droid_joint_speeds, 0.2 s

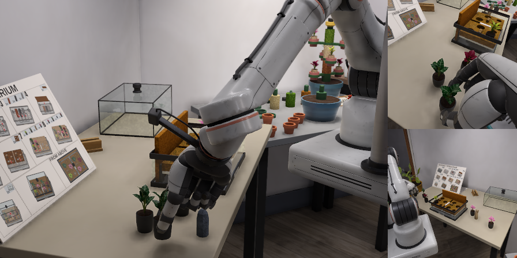R joints -99 44 80 -62 91 143, 126 636 67, 23 35 -91, 67 -74 -11, 9, tips 21 41 176, 32 92 180, 8 52 100, -13 48 93, -28 49 85. Torso joints 473. Base. Camera -567 1185 526, 71 -64 -30, -67 -74 0

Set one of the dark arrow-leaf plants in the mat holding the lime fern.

[0.00, -0.23, -0.05, -0.09, 0.30, -0.28, 1.00, 0.000, 0.000, 0.000, 0.000, 0.000, 0.000, 0.000, 0.000, 0.000, 0.000, 0.000, 0.000, 0.000, 0.000, 0.000, 0.000, 0.000, 0.000, 0.00]
